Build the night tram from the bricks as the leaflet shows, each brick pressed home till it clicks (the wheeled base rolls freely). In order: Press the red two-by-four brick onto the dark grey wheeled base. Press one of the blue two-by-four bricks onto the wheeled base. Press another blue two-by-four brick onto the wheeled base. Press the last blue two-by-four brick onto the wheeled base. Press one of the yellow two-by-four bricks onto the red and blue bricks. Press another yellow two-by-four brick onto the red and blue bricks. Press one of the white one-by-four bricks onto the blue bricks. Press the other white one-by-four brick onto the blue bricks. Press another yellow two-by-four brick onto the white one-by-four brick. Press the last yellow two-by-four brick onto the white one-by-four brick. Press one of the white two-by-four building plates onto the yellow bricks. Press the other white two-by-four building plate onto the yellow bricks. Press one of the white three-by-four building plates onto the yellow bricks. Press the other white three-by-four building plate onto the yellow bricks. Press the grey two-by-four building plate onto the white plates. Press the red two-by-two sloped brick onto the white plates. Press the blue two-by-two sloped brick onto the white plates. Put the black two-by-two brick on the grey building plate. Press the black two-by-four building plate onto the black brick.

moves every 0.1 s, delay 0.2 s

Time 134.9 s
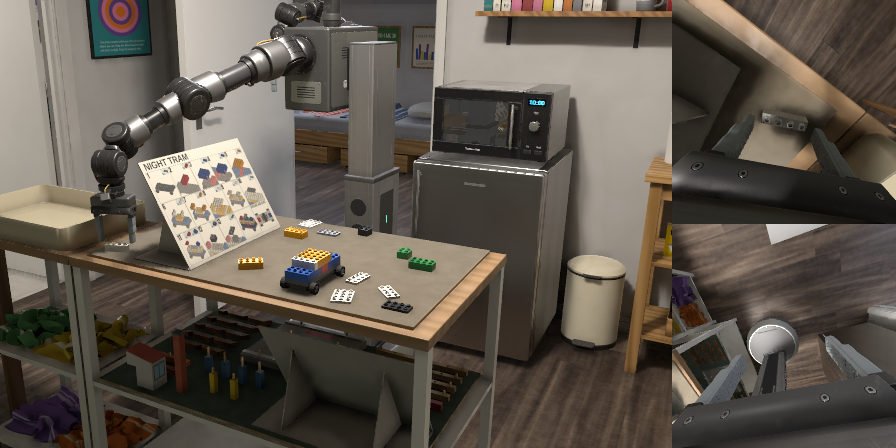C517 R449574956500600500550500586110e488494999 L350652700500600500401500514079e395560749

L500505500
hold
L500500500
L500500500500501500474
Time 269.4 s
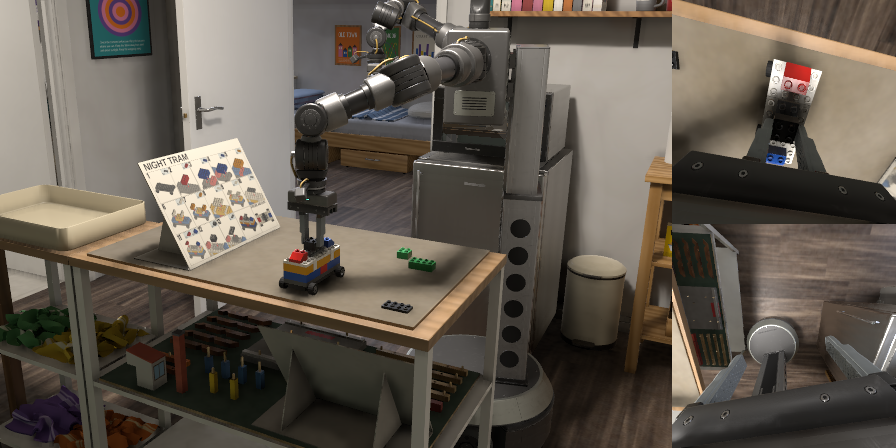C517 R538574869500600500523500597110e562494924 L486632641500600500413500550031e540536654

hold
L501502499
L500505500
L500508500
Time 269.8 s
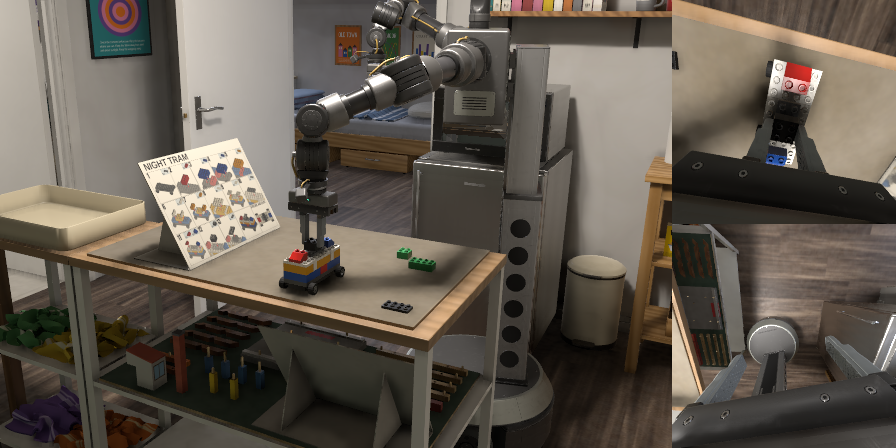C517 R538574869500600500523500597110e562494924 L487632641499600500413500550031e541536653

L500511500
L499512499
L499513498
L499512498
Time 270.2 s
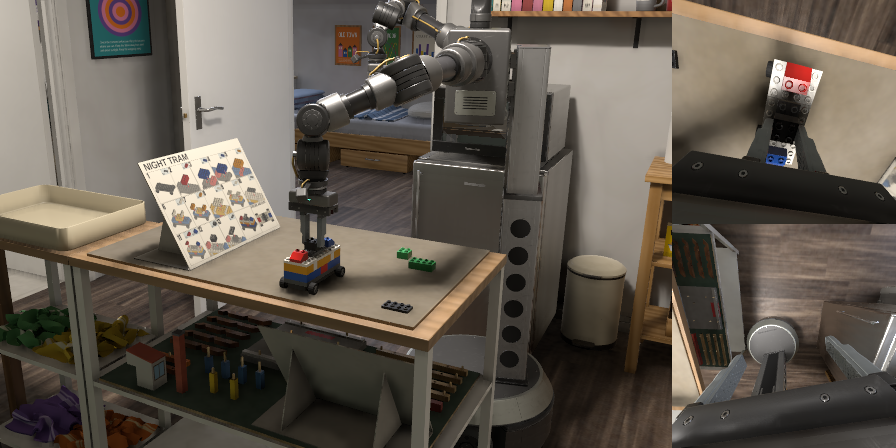C517 R538574870500600500523500597110e562494924 L487633642499600500413500550031e540537654

L499507498
L500499498
L500498499
hold
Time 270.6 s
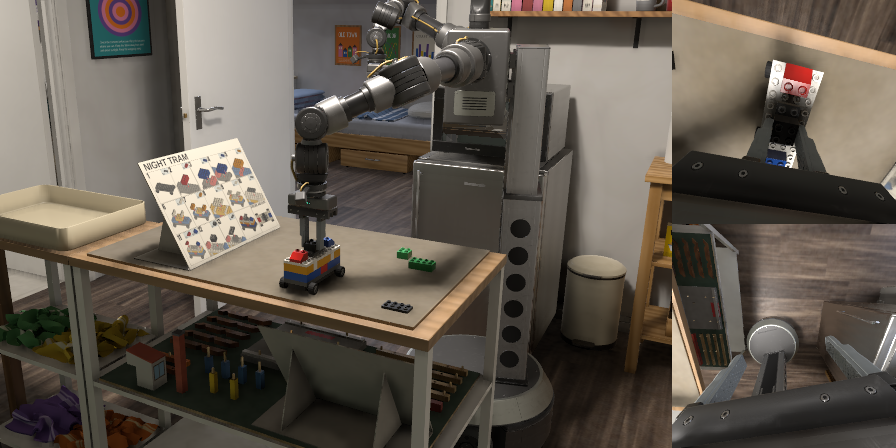C517 R538574869500600500523500597110e562494924 L486634641500600500413500550031e540537654

hold
L501498501
hold
hold
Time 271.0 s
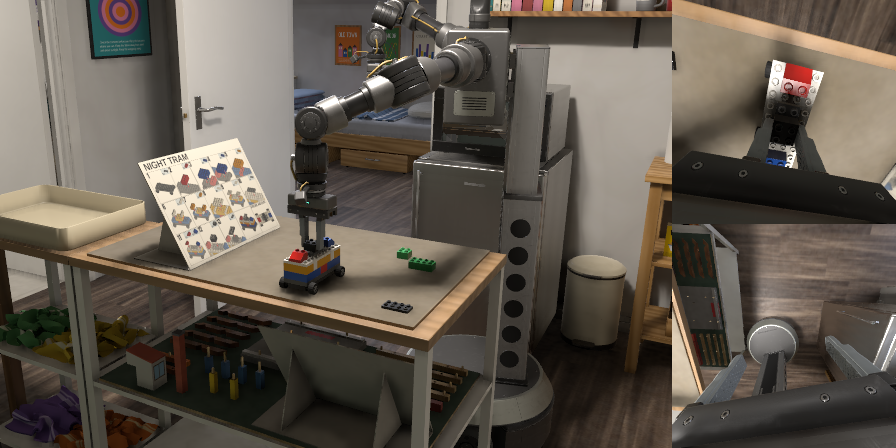C517 R538574869500600500523500597110e562494924 L486634641500600500413500550031e540537654

L500499500500500500510
L500499500500500500509
hold
hold
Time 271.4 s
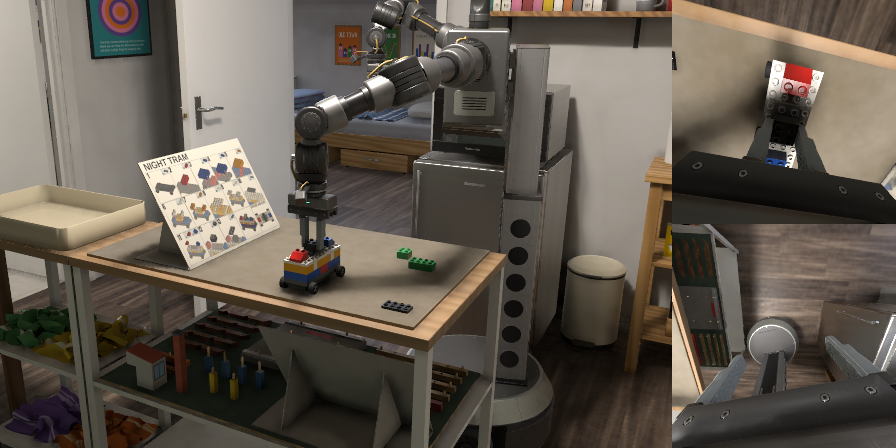C517 R538574869500600500523500597110e562494924 L486634641500600500413500550032e540537654

L500499500
L500495500
L500488500
L501478500
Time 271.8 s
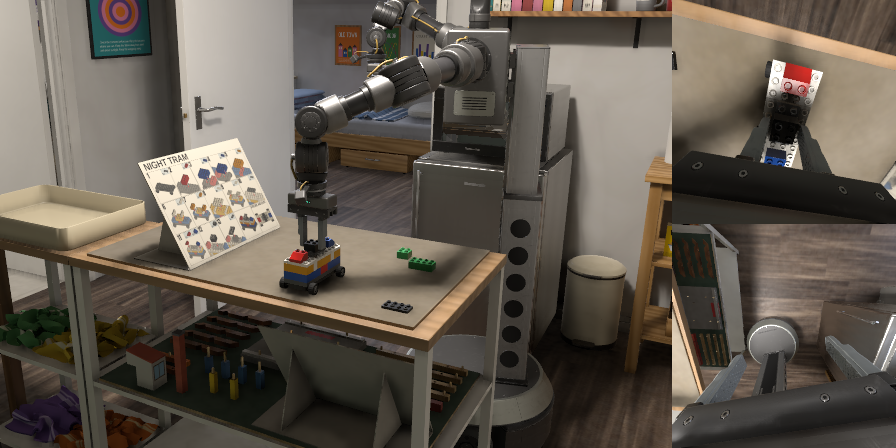C517 R538574869500600500523500597110e562494924 L486633641500600500413500550040e540537654

L503471499500500500539
L508472494
L515478488
L523488481
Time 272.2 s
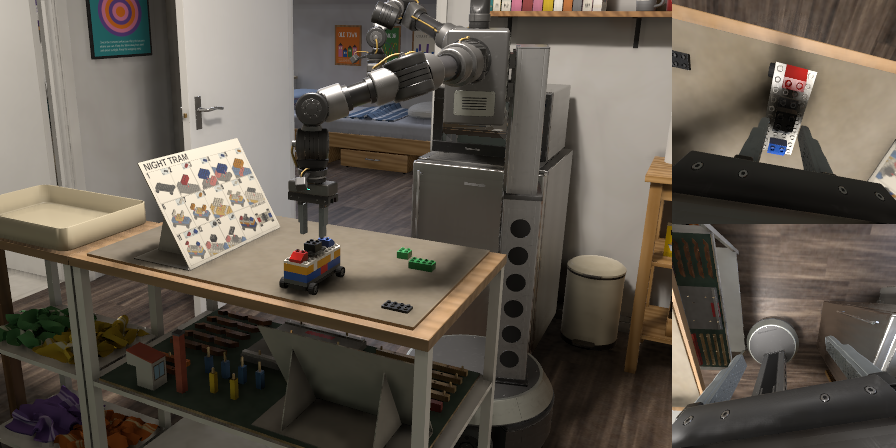C517 R538574869500600500523500597110e562494924 L487624641500600500413500550049e542534652

L531496474
L539500467
L544501463
L548506460
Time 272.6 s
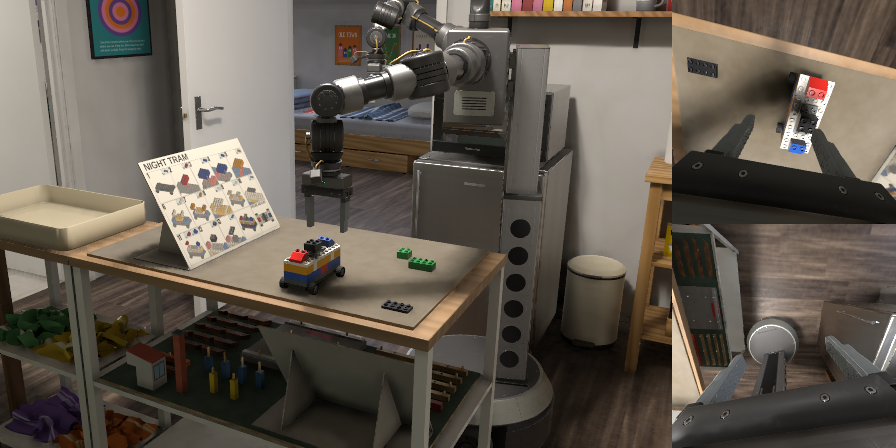C517 R538574869500600500523500597110e562494924 L499620630500600500413500550079e554533646

L550513459
L548523460
L545532462e518507497
L538540467e506507500
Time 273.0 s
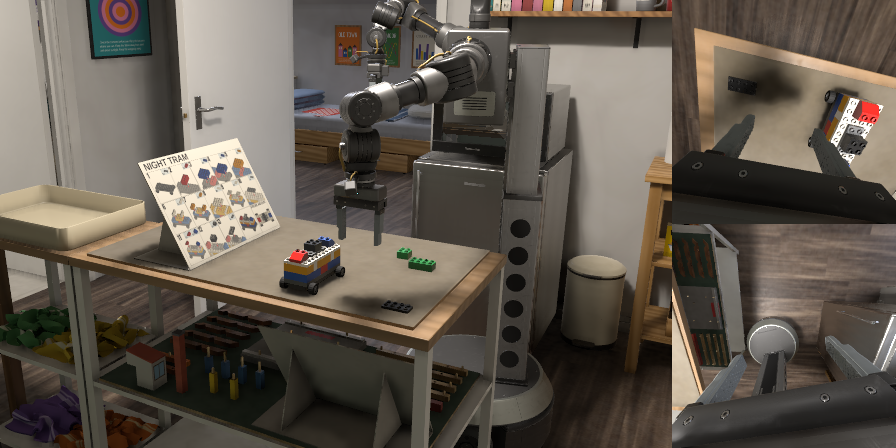C517 R538574869500600500523500597110e562494924 L516624616500600500413500550079e565534642

L531543473e495506501
L523538481
L516531488
L508522494
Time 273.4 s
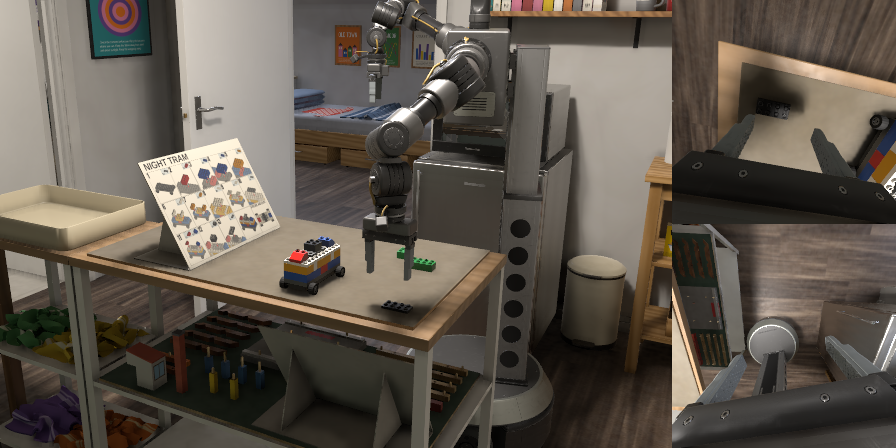C517 R538574869500600500523500597110e562494924 L530640603501600500413500550079e568536642

L503514498
L500507500500500501500
hold
L500500501
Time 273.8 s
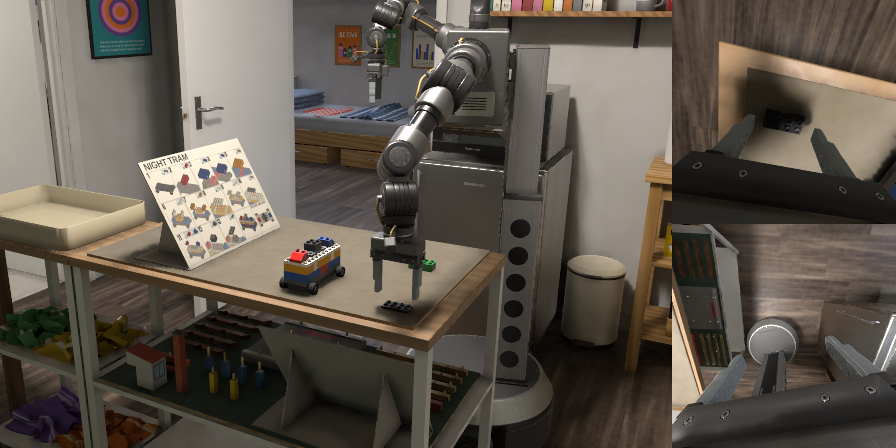C517 R538574869500600500523500597110e562494924 L534648600500600500413500550079e563539643

hold
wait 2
L501500501
L501501502
L502504503500499500500
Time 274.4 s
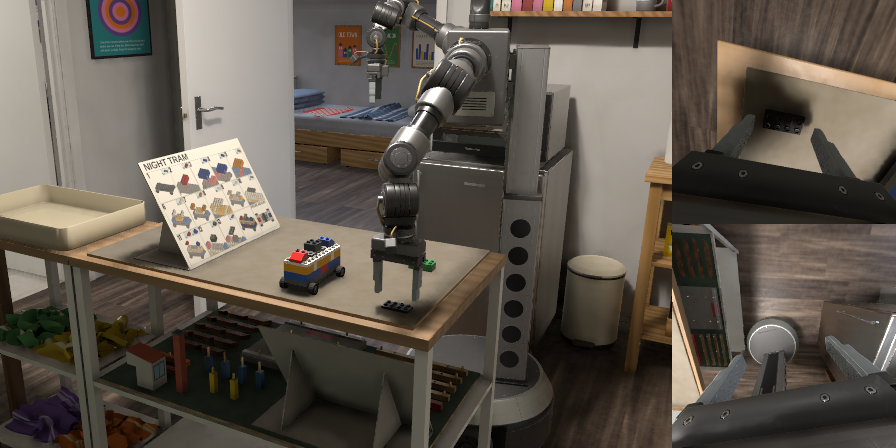C517 R538574869500600500523500597110e562494924 L534648601500600500413500550079e564539643

L502507504
L501511504
L500514503
L500514501
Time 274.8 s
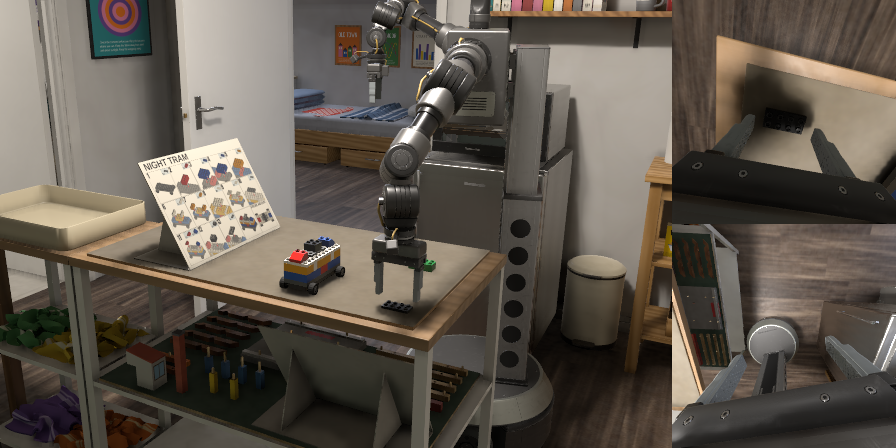C517 R538574869500600500523500597110e562494924 L534650602500600500413500549079e564539643

L500512500
L501508500
L501504500e501505501
hold
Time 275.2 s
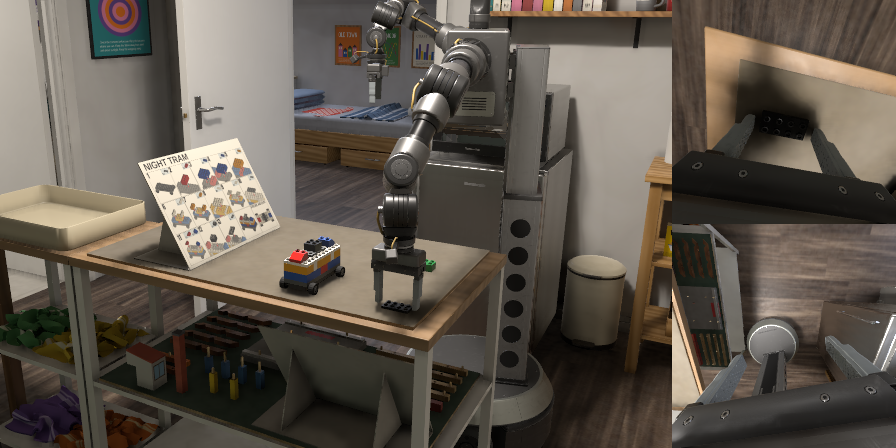C517 R538574869500600500523500597110e562494924 L534655602500600500413500549079e560542644

hold
hold
L500500500500500500474
hold
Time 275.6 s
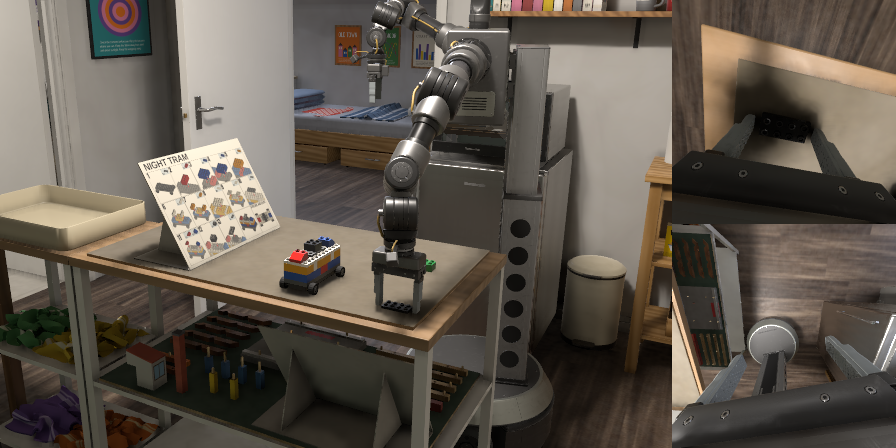C517 R538574869500600500523500597110e562494924 L534656602500600500413500549079e561543644

hold
hold
hold
hold
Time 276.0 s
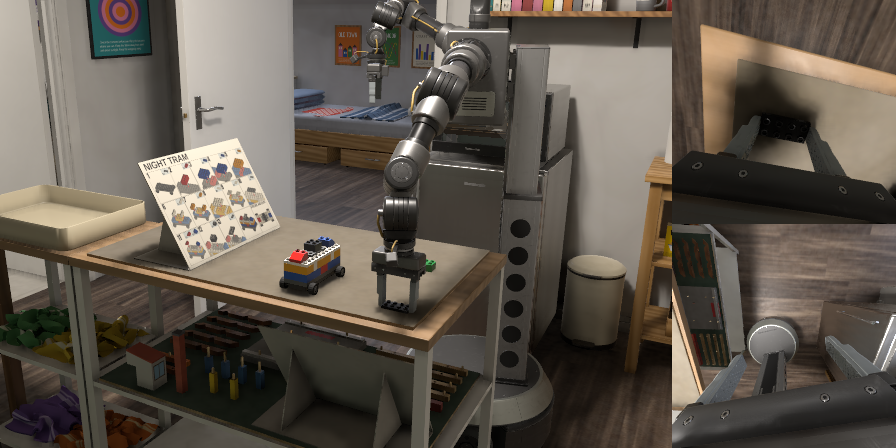C517 R538574869500600500523500597110e562494924 L534656602500600500413500549063e560543644

L499495501
L498488502
L493475506
L486464511
L479454518
L472450524
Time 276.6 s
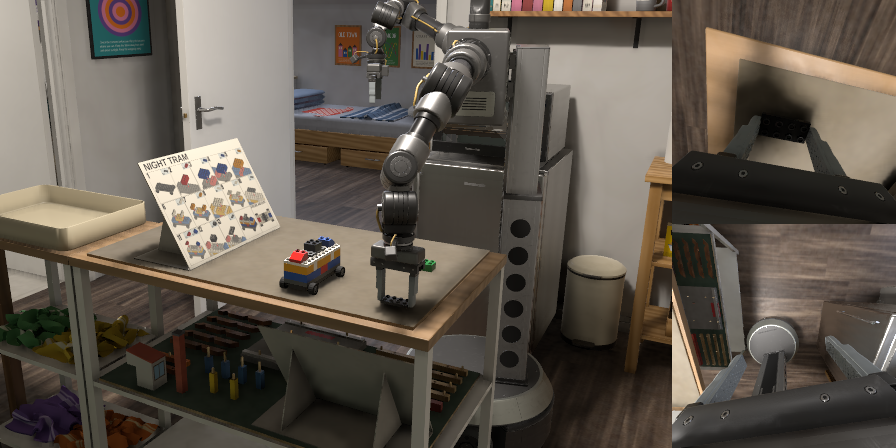C517 R538574869500600500523500597110e562494924 L533651603499600500413500549063e563540643

L463453530
L457462534
L453475537
L451486539500501499500
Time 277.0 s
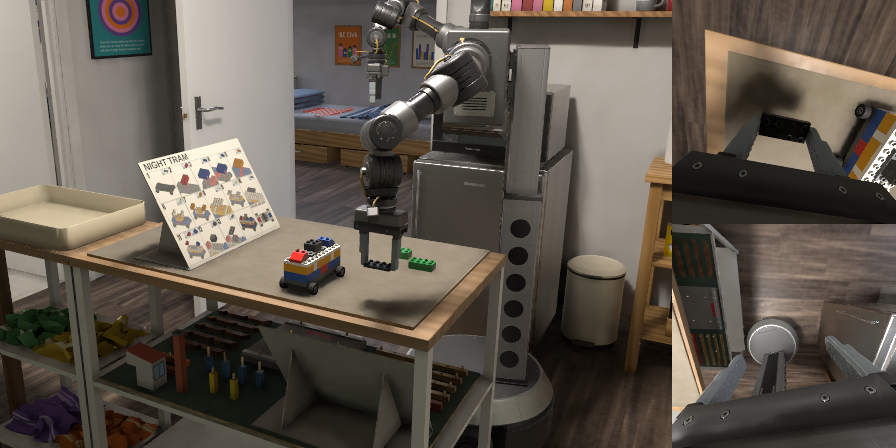C517 R538574869500600500523500597110e562494924 L522633612499600500413499549063e569534641

L452494538
L453498537
L460500533
L465500528
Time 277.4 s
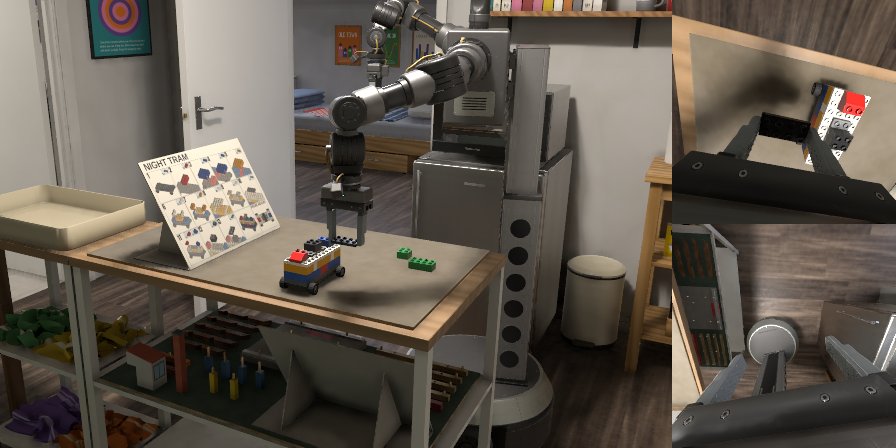C517 R538574869500600500523500597110e562494924 L504625627500600500413500550063e558535645

L474501521
L481502515
L490504508
L496505504
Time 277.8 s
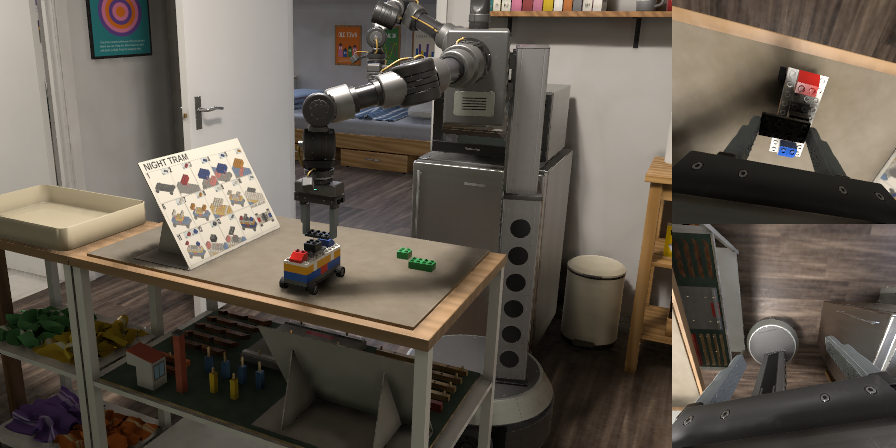C517 R538574869500600500523500597110e562494924 L490625639500600500413500550063e545537651

L499505501
L500504500
hold
hold
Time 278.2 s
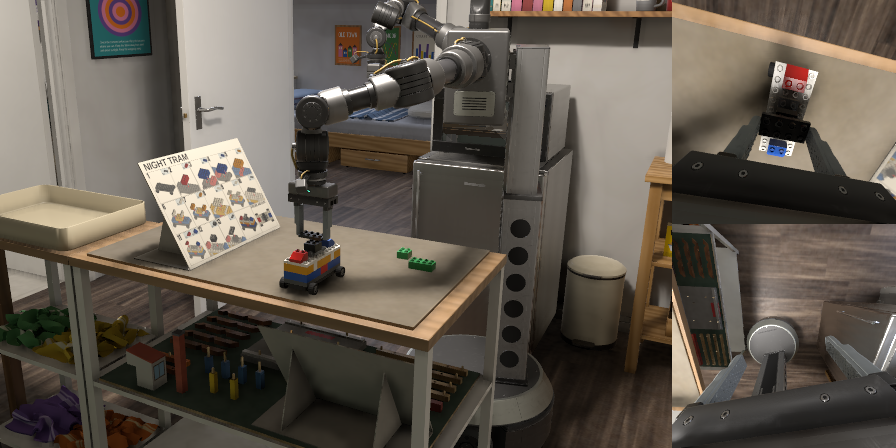C517 R538574869500600500523500597110e562494924 L487628641500600500413500550063e542538652

hold
hold
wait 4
L500502501
L499504502
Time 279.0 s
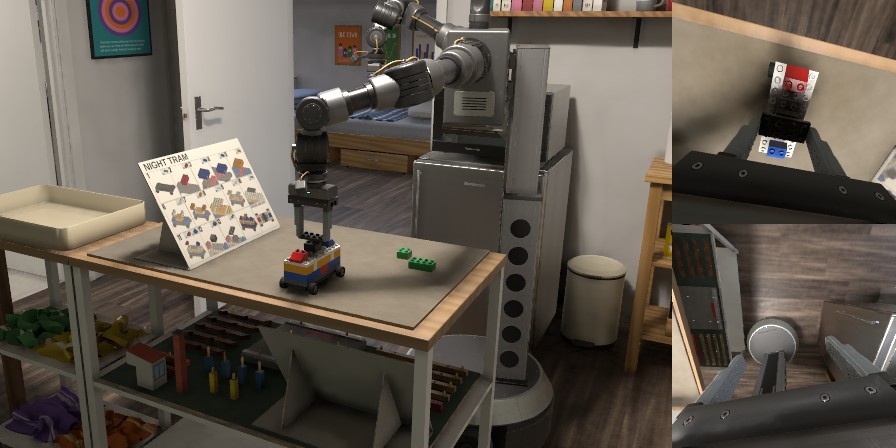C517 R538574869500600500523500597110e562494924 L487628641500600500413500550063e542538652

L499505502
L500504501
L502502500
L503501499
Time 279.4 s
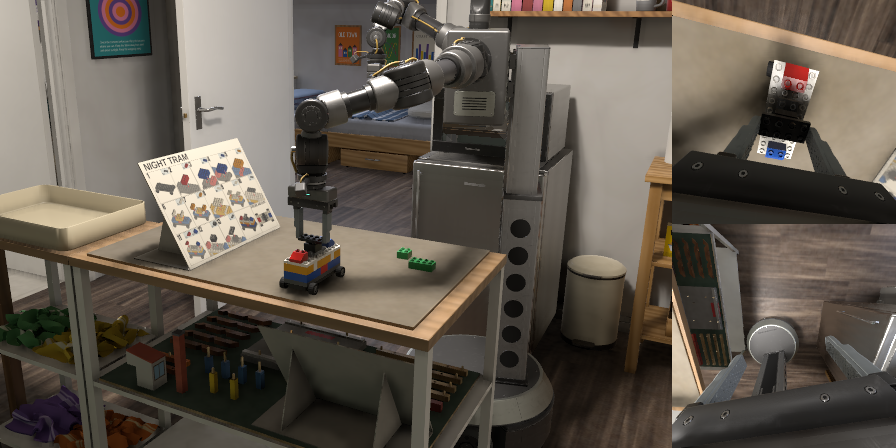C517 R538574869500600500523500597110e562494924 L487630641500600500413500550063e542539653

hold
L501502499500500500500
L500505500
L499508500
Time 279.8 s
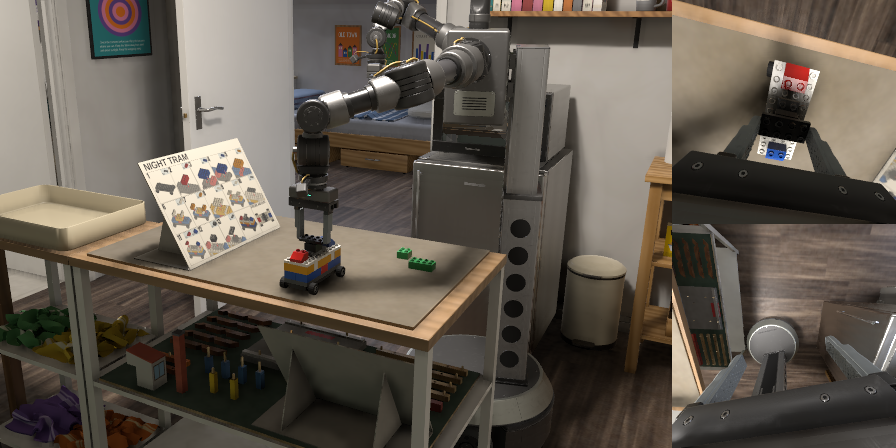C517 R538574869500600500524500597110e562494924 L487630641500600500413500550063e543539652

L500510500
L500512499
hold
hold
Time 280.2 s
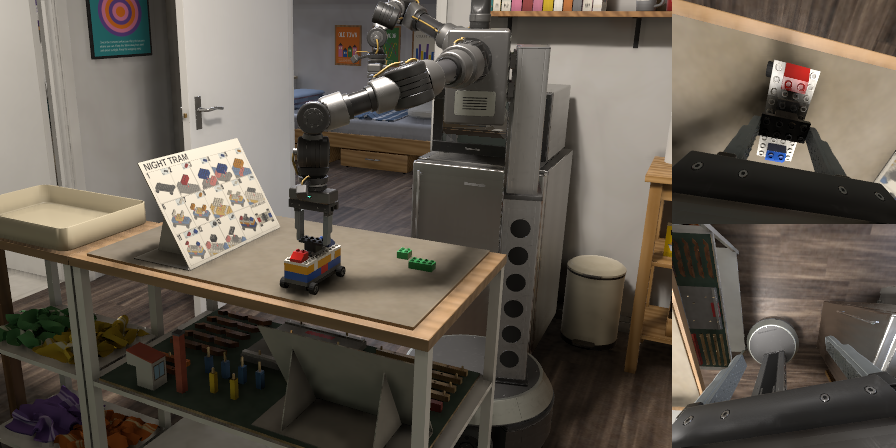C517 R538574869500600500523500597110e562494924 L487631642499600500413499550063e542540653

L499505498
L499501498
L500500498
hold
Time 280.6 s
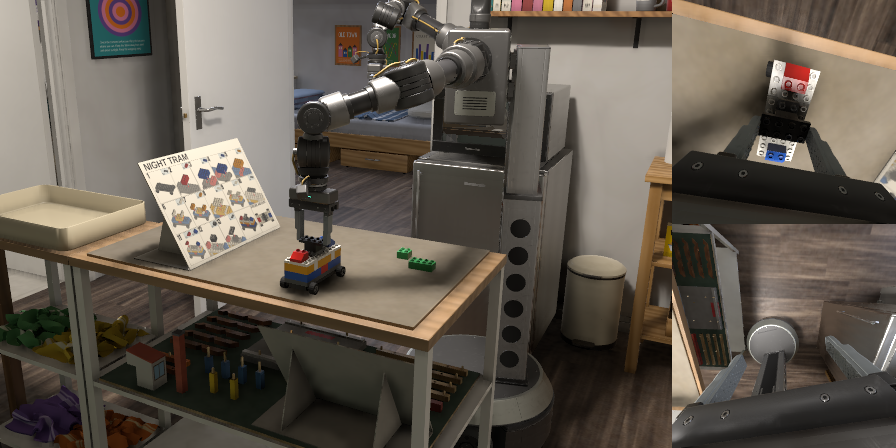C517 R538574869500600500523500597110e562495924 L487631642499600500413499550063e542540653

hold
hold
hold
hold
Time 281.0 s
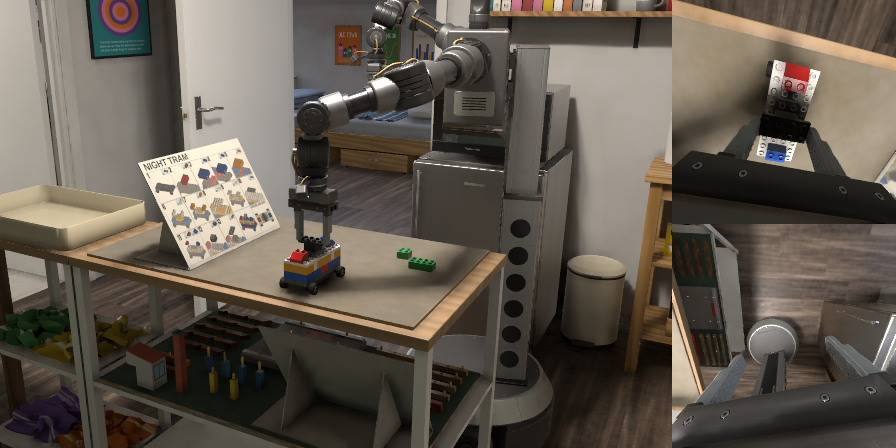C517 R538574869500600500523500597110e562494924 L487631641499600500413499550063e543539652

hold
hold
hold
L500500499500500499510
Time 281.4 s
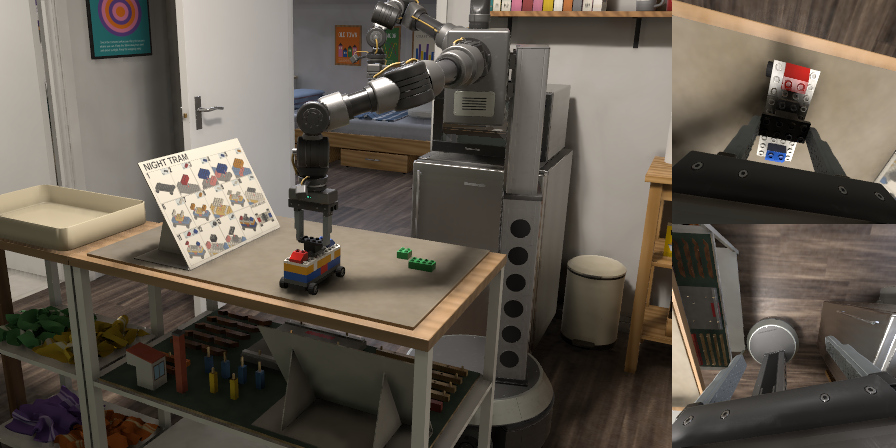C517 R538574869500600500523500597110e562494924 L487631641499600500413499550063e543539652

L500500499500500499509
hold
L500500501500500500500
L500498501500500500528
